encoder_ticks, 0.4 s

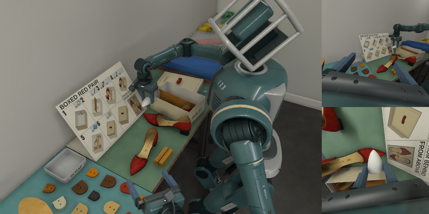R joints 78 34 -80 96 -100 99 -14, 470 -153 136, -3 -8 -100, 97 -26 0, 43. L joints -29 30 60 120 126 -78 107, 305 380 264, 68 -73 -7, -72 -64 -24, 110. Torso joints 379. Base. Camera 140 797 924, 20 -74 -64, -97 -24 -3
2939,2438,1138,3145,908,3178,1887,43,1716,2389,2725,3416,3481,1156,3267,110,379,0,0,2048

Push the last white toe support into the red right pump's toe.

2939,2252,1110,3088,900,3202,1988,42,1717,2389,2725,3416,3482,1156,3267,110,379,0,0,2048
